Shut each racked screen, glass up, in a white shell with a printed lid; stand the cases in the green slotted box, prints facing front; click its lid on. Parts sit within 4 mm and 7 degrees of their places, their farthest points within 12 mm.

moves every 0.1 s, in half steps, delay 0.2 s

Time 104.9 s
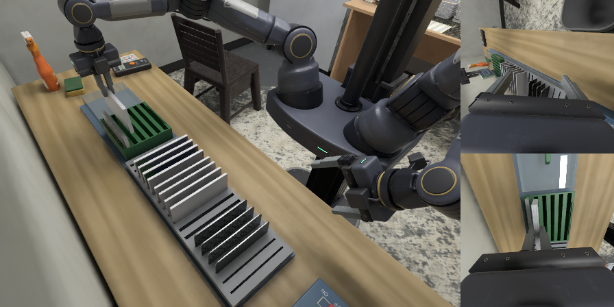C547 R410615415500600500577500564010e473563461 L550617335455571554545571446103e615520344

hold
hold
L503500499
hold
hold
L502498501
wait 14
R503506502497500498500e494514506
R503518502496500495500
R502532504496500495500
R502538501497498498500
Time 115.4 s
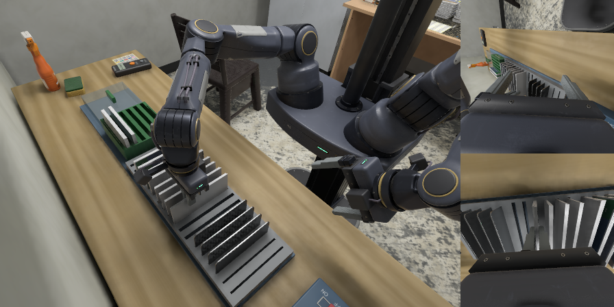C547 R475639340500600500436501577007e481576418 L550617334455571554545571446103e615520344

R500418504
R501402503499502502500e516462496
R508404502500510500500
R522430506500530500500
R537458507500552500500
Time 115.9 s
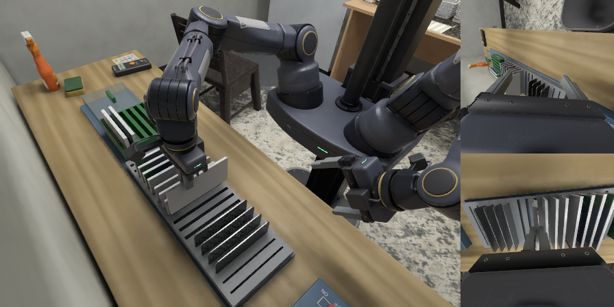C547 R475621340500600499437500577007e483569418 L550617335455571554545571446103e615520344

R547484511500570500500
R553498512500582500500e500484512
R557506514501584498500
R557506514499584497500
R558506512499586497500
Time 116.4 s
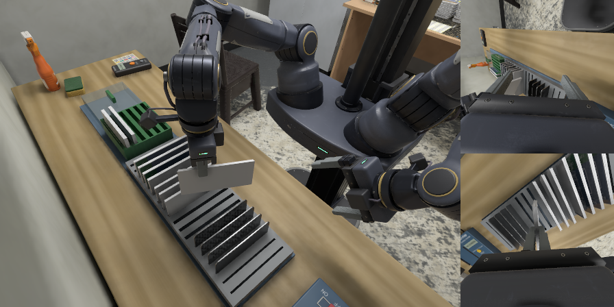C547 R485614342499600500487500599007e485561420 L550617334455571554545571446103e615520344

R558506512501588498500e509482505
R558506512502586497500e508486502
R558506512501586494500
R558504512500586491500
R559504513500584488500
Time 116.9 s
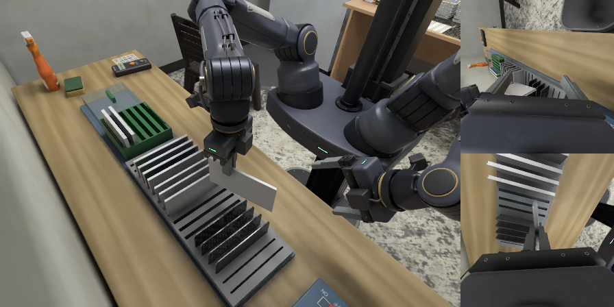C547 R500616345501600500559499581007e487556422 L550617334455571554545571446103e615520344

R560506511499586486500e504486509
R559506510500584484500
R560506509500582479500
R561504510498584478500
R561504510498584478500
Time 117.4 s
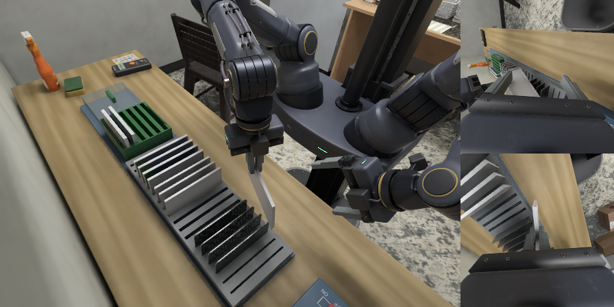C547 R515618347511599495598490519007e489551425 L550617334455571554545571446103e615520344

R560504509498584478500e507474525
R558504508497582477500e509474524
R559504506495580476500
R563504506487566470500
R564502504477548464500 L501500503
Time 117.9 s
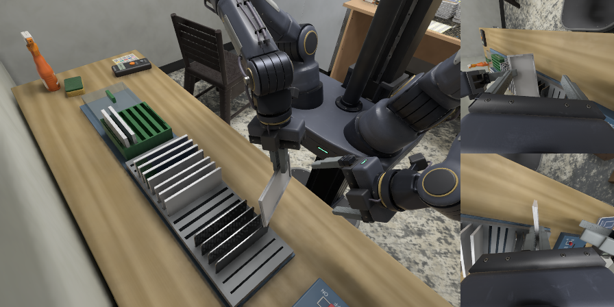C547 R530620349522596480582471450007e491544431 L550617334455571554545571446103e615520344

R560500504469526462500 L496506507
R554498503464510466500 L492512514
R543496501467502472500 L491516516
R531496502473500478500 L491514516
R518496501485500487500 L494508510
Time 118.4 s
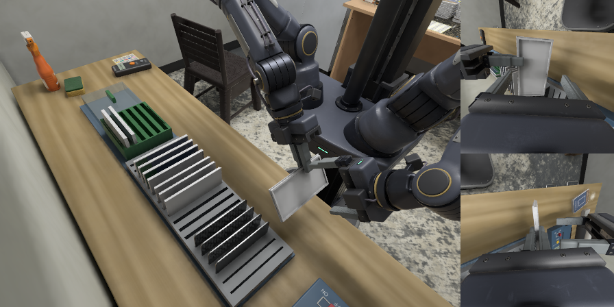C547 R545620349539579452551438440007e490540440 L549619336455571554545571446103e614521344

hold
hold
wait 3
R502500501
hold
hold
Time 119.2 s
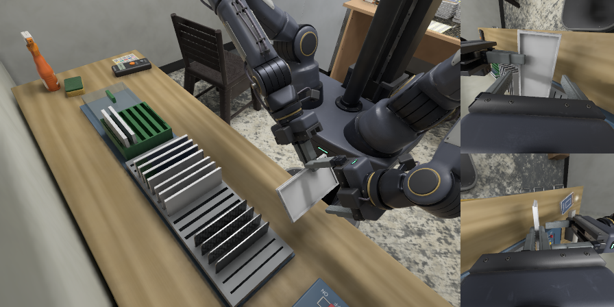C547 R548620349545571446545429446007e486544442 L548620337455571554545571446103e613521343

hold
L492510509
L485520519498500499500
L484522521
L490518517
L493510512
